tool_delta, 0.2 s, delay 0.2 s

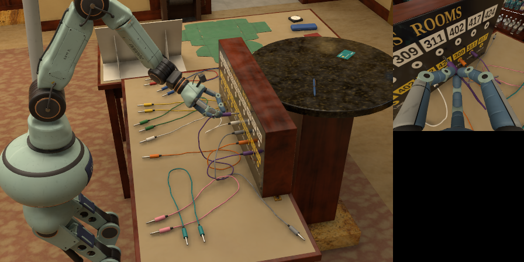R 41 895 1348, 78 50 -37, -61 50 -62, 6, tips 0 -16 147, 9 1 145, -9 1 145. Base. Camera 1085, -2 58 81, 100 4 0

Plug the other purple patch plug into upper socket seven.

R500499503500500501494t500501500i486497493m515497492 B500500500
